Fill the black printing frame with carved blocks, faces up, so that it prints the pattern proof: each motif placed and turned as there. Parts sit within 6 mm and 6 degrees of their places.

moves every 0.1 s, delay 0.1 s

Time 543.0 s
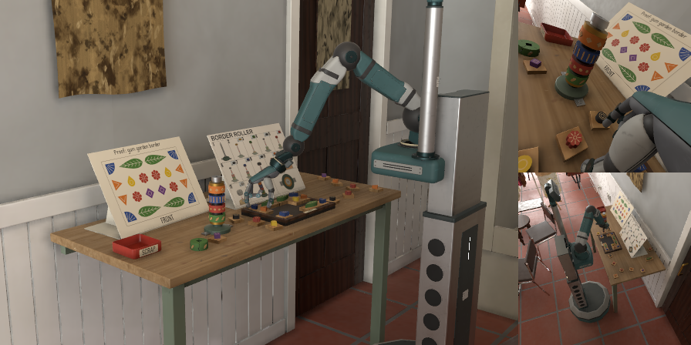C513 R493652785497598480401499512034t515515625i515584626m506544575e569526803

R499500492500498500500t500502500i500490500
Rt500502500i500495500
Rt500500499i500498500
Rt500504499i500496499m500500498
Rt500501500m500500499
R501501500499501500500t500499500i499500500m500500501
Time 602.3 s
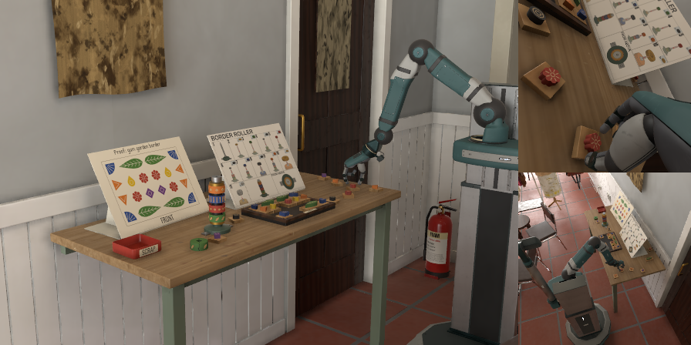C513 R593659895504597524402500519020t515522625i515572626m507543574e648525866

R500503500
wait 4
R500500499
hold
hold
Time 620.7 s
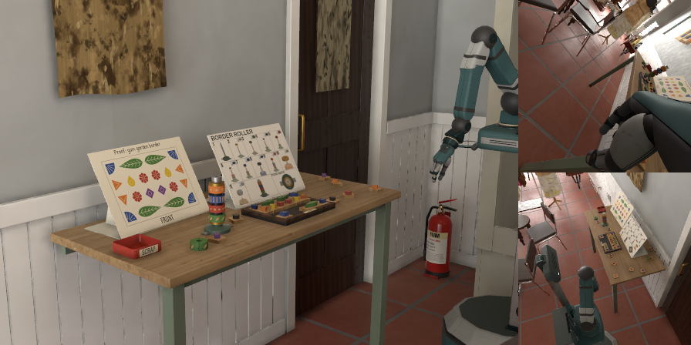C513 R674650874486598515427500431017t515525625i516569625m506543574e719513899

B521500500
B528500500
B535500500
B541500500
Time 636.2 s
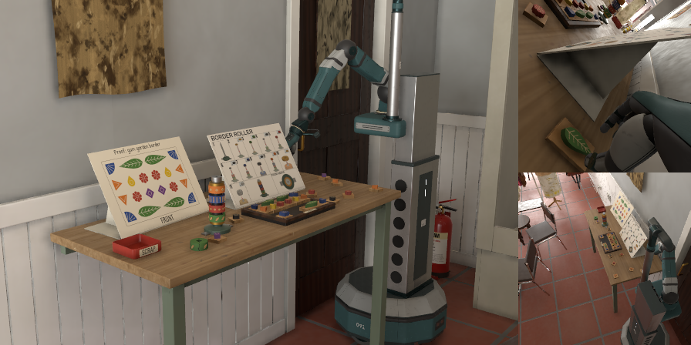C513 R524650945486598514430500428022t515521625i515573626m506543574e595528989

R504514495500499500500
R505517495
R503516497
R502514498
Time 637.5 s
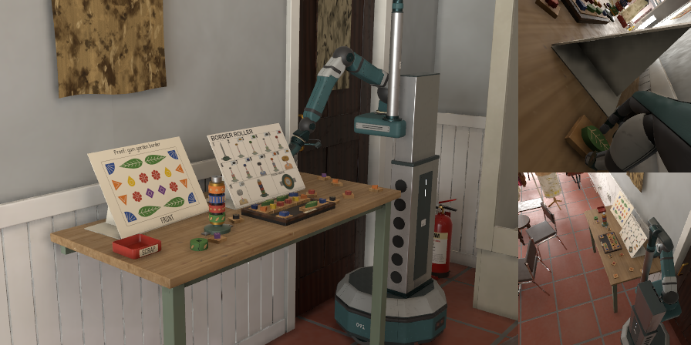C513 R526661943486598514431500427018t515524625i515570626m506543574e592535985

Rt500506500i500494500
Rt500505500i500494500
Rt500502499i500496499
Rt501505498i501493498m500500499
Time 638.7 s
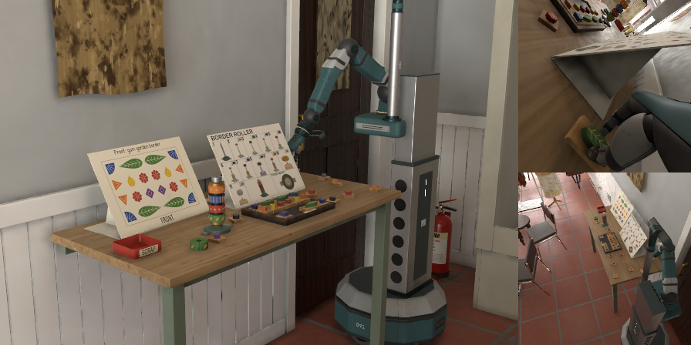C513 R534650948485598513431500427008t515530625i515563626m507544568e599523990

R543497528
R538500526t500508498m500501498
R529500520
R519500513
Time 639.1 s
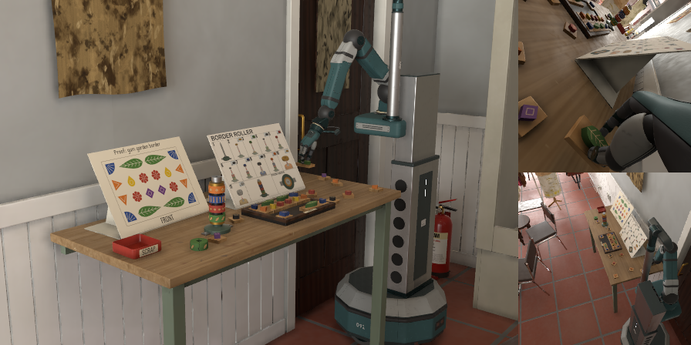C513 R550649958485598513431499427009t515530625i515563626m507544565e604517993

R510500506
R503500502
hold
hold
B499500500
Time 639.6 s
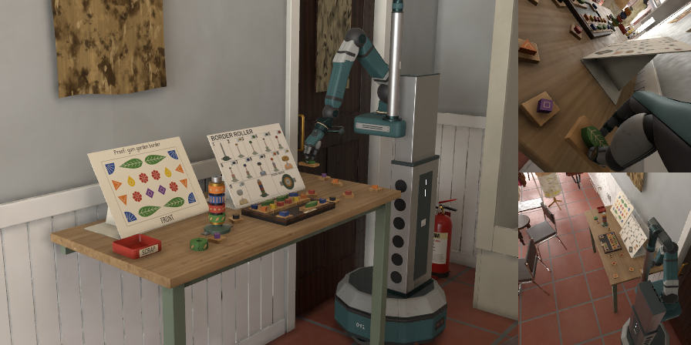C513 R553649960486598514431500427009t515530625i515563626m507545565e606515994

B494500500
B486500500
B478500500
B471500500
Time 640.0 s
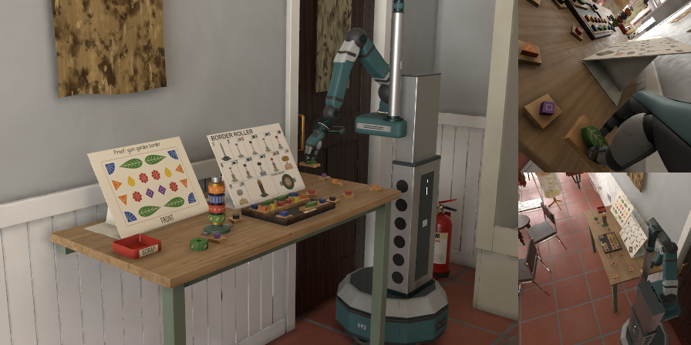C513 R555649958486598513431500427009t515530625i515563626m507545565e608515992

B465500500
B459500500
B453500500
B447500500
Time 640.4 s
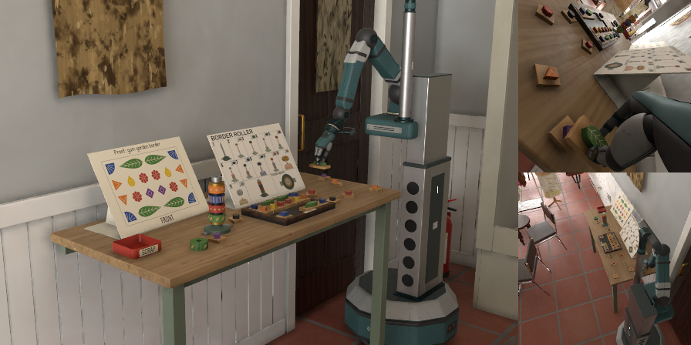C513 R568649947486598514431500427009t515530625i515563626m507545565e623515978

B442500500
B438500500
B435500500
B433500499
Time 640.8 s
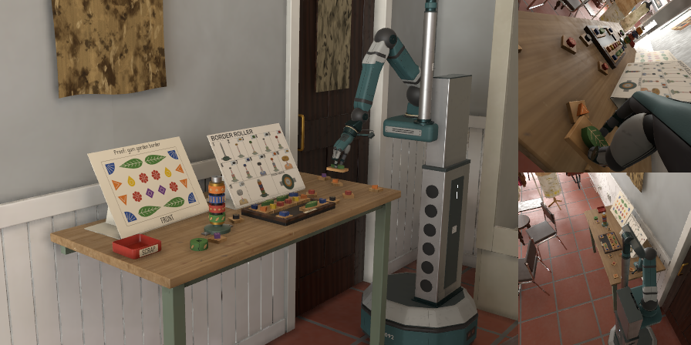C513 R585649932486598514431500427009t515530625i515563626m507545565e638515965

B431500499
B429500500
B428500500
B429500500
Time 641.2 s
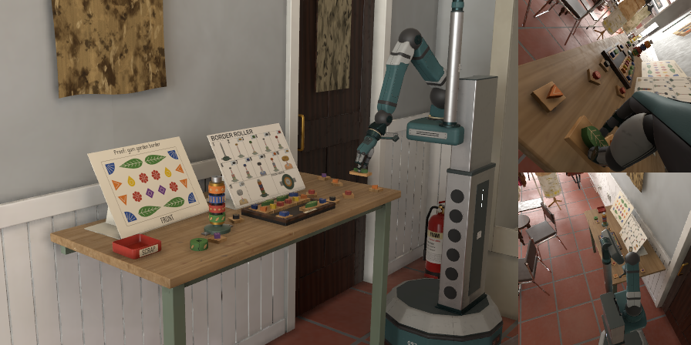C513 R608649912486598514431500428009t515530625i515563626m507545565e661515945

B431500500
B433500500
B436500500
B439500500
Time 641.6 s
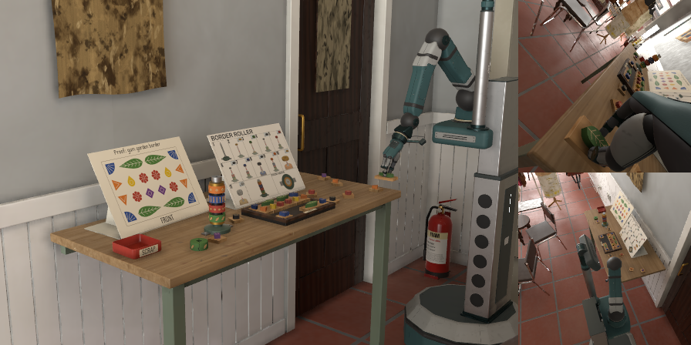C513 R631649891486598514431500428009t515530625i515563626m507545565e684515925

B443500500
B448500500
B453500500
B459500499
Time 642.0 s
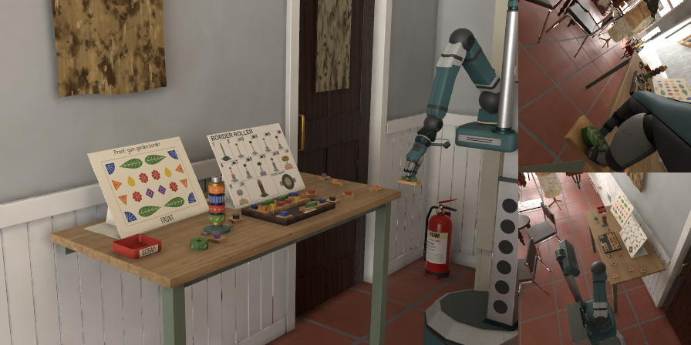C513 R650649874486598514431500428009t515530625i515563626m507545565e702515908

B465500499
B472500500
B480500500
B487500500
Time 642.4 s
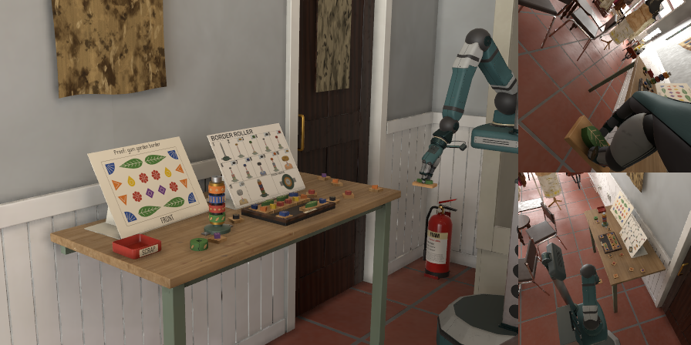C513 R661649864486598514431500428009t515530625i515563626m507545565e714515897

B494500500
hold
hold
hold
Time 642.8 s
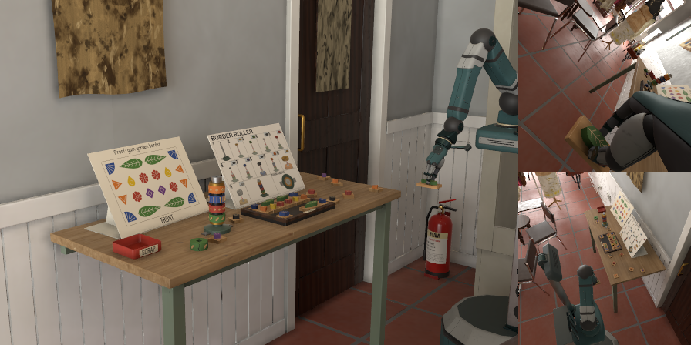C513 R664649861486598514431500428009t515530625i515563626m507545565e717515895

hold
R509500505
R518500513
R525499524500502500500
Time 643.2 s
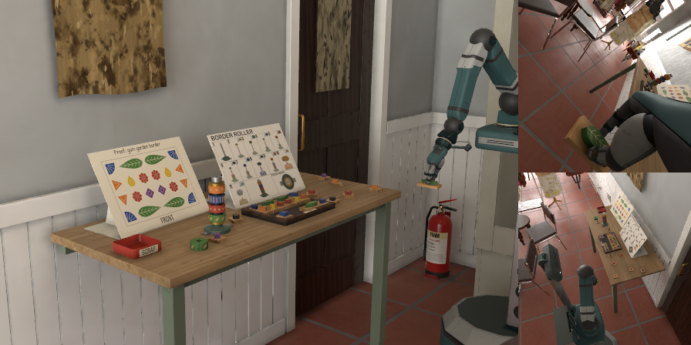C513 R666649863486598514431500428009t515530625i515563626m507545565e718514896

R527499535500504500500
R512500548500510500500
R493500557500515500500
R483500561500517499500
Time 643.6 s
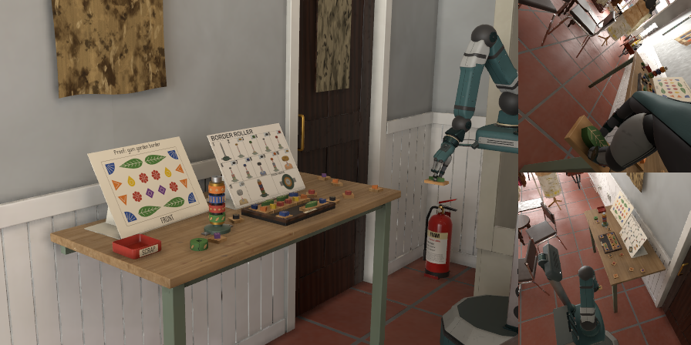C513 R674649880487598515424500436009t515530625i515563626m507545565e718511904

R479500562501518500500
R481500563501518500500
R484500565501518500500
R488499567501519500500
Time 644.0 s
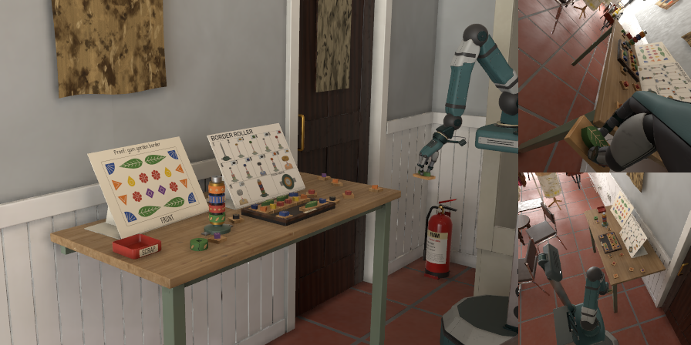C513 R667649905492598517409500458009t515530625i515563626m507545565e714511917

R492499568501519500500
R497499568501519501500
R502500568501518501500
R507500568501518500500
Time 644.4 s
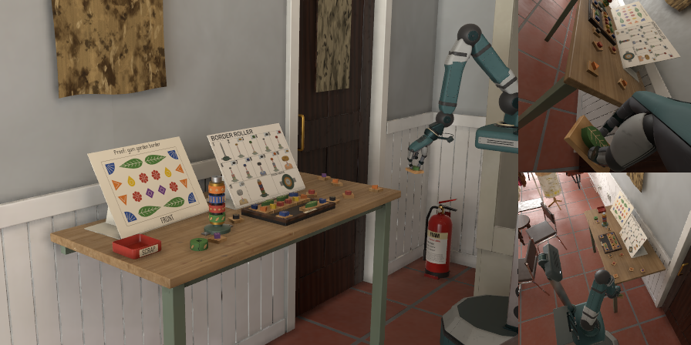C513 R665649933497598518401500485009t515530625i515563626m507545565e714511931

R512500568501519500500
R517499567501519500500
R521499565501518500500
R525500563501518500500
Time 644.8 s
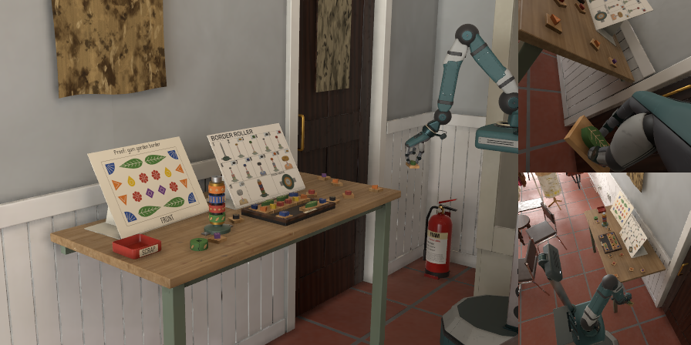C513 R671649960502598518401500513009t515530625i515563626m507545565e718510945

R529500562501518500500
R533499559501518500500
R538499557501519500500t499507498i501491497
R542500554500519499500
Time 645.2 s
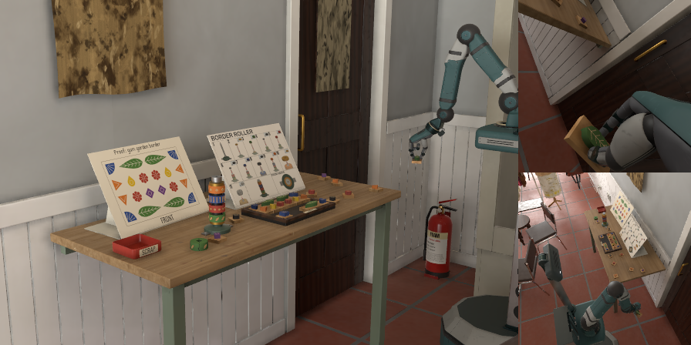C513 R684649984507598517408500539009t515530625i515563626m507545565e725510957

R545500551500518499500
R548499548501518500500
R552499545501518500500
R555500541501518499500
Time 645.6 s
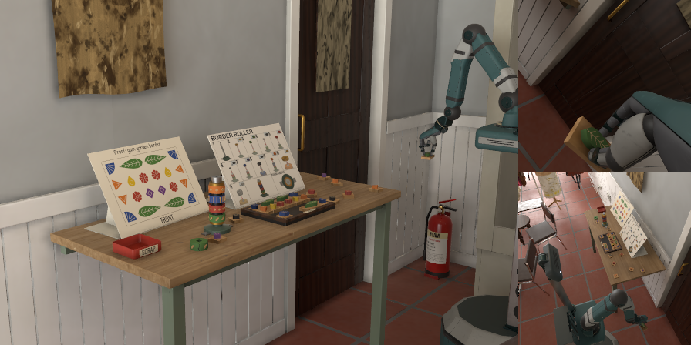C513 R701649999511598515420500560009t513529624i515562625m507545565e733510964

R557500537501518499500t502508498i501493498
R560500532501519500500
R562499528500519500500
R564499524500519499500
